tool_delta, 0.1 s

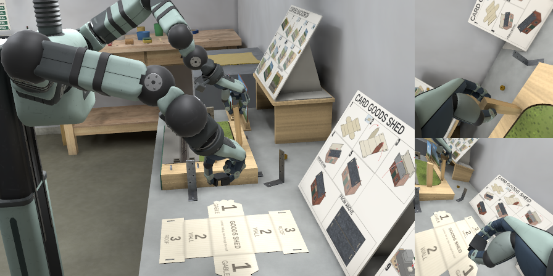R 8 400 847, -14 95 27, 88 0 47, 26, tips 14 17 105, 19 55 106, 5 55 105, -9 37 47. L 63 415 1331, 7 98 20, -100 8 -2, 17, tips 13 -25 104, 20 -55 105, 5 -54 105, -8 -34 55. Base. Camera 590, -2 35 94, 100 5 0

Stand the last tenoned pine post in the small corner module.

R500500500500500500485t500510499i499495499m500495498r500500500 L500500500500500500493t500496500i500504500m500505500r500500500 B500500500
